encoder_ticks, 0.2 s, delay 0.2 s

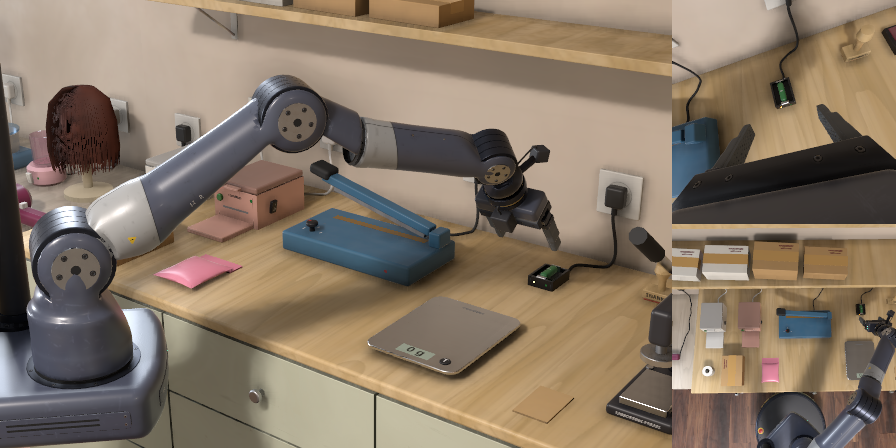R joints -10 66 36 -153 -49 -47, 791 211 123, 43 43 -79, 70 -71 0, 92. Torso joints 532. Camera 267 -1417 823, 11 92 -37, 99 -12 -1
1931,2801,2458,309,1494,1510,92,532

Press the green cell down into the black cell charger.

1930,2801,2458,308,1494,1510,110,532
